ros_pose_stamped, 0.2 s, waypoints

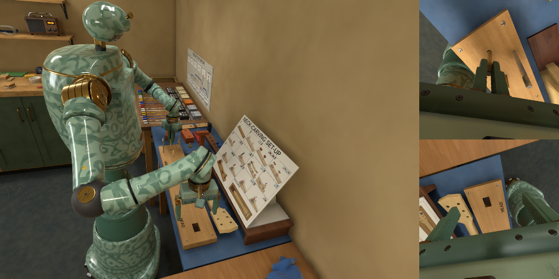R 378 -425 1059, 0 0 -100, -98 -18 0, 110. L 273 206 950, -5 -10 -99, 84 -54 1, 9. Base. Camera 315 -943 1656, 13 85 -51, 99 -11 8
right_pose: {position: {x: 0.3778, y: -0.4247, z: 1.0591}, orientation: {x: 0.767, y: -0.642, z: 0.000, w: 0.003}}
right_gripper: {position: 0.1100}
left_pose: {position: {x: 0.2725, y: 0.2062, z: 0.9504}, orientation: {x: 0.875, y: 0.480, z: -0.047, w: 0.029}}
left_gripper: {position: 0.0086}
base: {forward: 0.0000, left: 0.0000, turn_left: 0.000}

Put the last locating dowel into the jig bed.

right_pose: {position: {x: 0.3779, y: -0.4248, z: 1.0591}, orientation: {x: 0.767, y: -0.642, z: 0.000, w: 0.003}}
left_pose: {position: {x: 0.2719, y: 0.2064, z: 0.9461}, orientation: {x: 0.876, y: 0.480, z: -0.048, w: 0.029}}
left_gripper: {position: 0.0000}
base: {forward: 0.0001, left: -0.0001, turn_left: -0.001}
